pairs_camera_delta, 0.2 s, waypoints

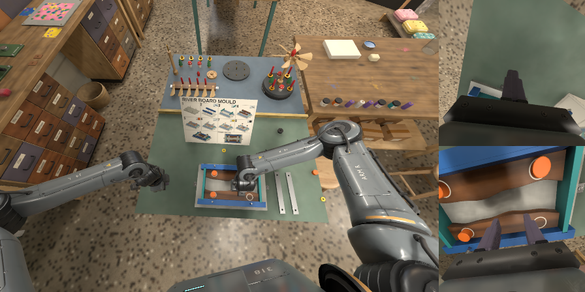R 101 224 770, 0 39 92, 100 4 -1, 48. L -273 188 739, 0 39 92, -21 -90 38, 0. Base. Head -12 67. Camera 1706, 0 -39 -92

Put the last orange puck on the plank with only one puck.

R: position x=+53 y=-11 z=+6 | L: position x=+0 y=+0 z=+0 grip=+1 | base forward=+0 left=+0 turn_left=+0.0
